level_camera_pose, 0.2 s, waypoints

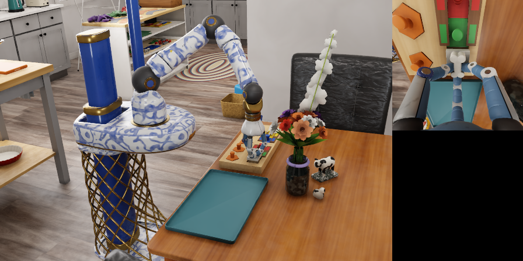R 179 800 1551, 0 100 1, 60 1 -80, 15, tips 0 -15 146, 13 8 146, -14 7 146. Base. Camera 1604, -2 41 91, 100 6 0
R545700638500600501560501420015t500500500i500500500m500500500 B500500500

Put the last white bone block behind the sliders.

R545702638500600501560501420000t500507497i493496496m508494496
